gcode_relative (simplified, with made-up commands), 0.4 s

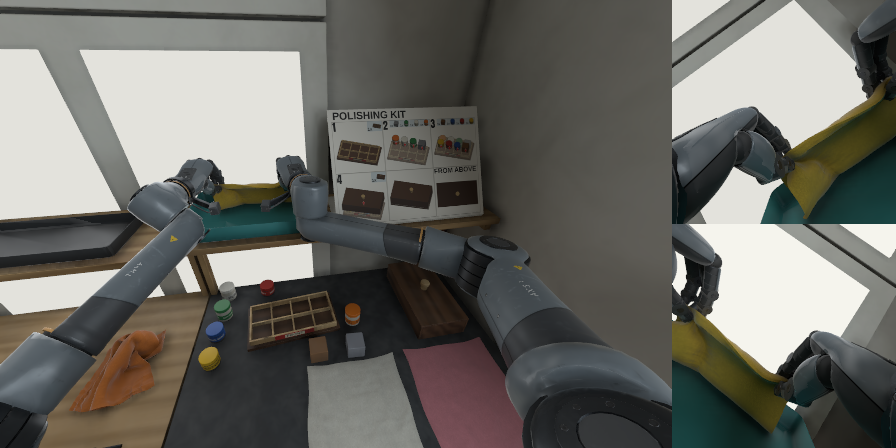R 793 -187 445, 75 -5 -66, 66 -6 75, 0, tips 15 37 124, 24 52 125, 6 51 125, -13 48 121. L 839 -18 450, 68 -31 -66, -60 28 -75, 0, tips 17 -37 123, 24 -52 124, 6 -53 125, -13 -47 121. Base. Head -25 32. Camera 132 -38 721, 77 -36 -53, -42 -91 0

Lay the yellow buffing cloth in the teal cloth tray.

T1 G91 G1 X-20.8 Y6.1 Z-13.1 A0.7 B8.5 C0.0 S0.0
T2 G91 G1 X-21.1 Y5.6 Z-13.5 A3.6 B7.7 C0.2 S0.0
